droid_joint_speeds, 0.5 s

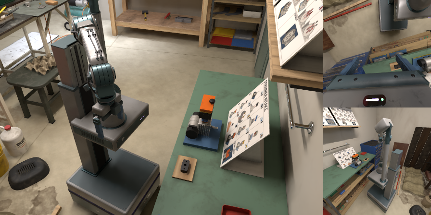R joints -24 -8 -66 103 -8 80 -40, 304 -277 304, 0 0 -100, 0 100 0, 110. Torso joints 382. Base. Camera 819 -826 987, -37 68 -63, 88 48 0

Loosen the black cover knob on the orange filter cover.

[0.00, 0.00, -0.01, 0.00, 0.00, 0.00, -0.01, 0.00, 0.000, 0.038, 0.003, 0.342]
